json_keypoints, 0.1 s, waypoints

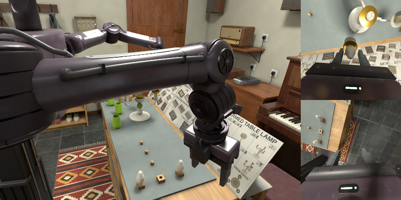R 531 -360 369, 18 11 -98, 53 -85 0, 68. L 573 490 290, -1 2 -100, 7 100 2, 46. Base. Camera 325 -672 714, 16 90 -41, 99 -17 1
{"right": {"points": [509.2, -373.6, 486.8, 507.4, -323.0, 369.4, 554.1, -397.6, 369.5]}, "left": {"points": [573.9, 487.6, 409.8, 574.8, 522.7, 290.5, 570.5, 457.2, 289.2]}, "base": [0.0, 0.0, 0.000]}

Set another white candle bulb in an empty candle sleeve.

{"right": {"points": [509.0, -374.0, 487.3, 506.6, -323.8, 369.7, 554.1, -397.8, 370.1]}, "left": {"points": [572.3, 477.6, 449.8, 572.9, 516.9, 330.6, 569.0, 443.3, 329.1]}, "base": [-0.1, -0.5, 0.000]}
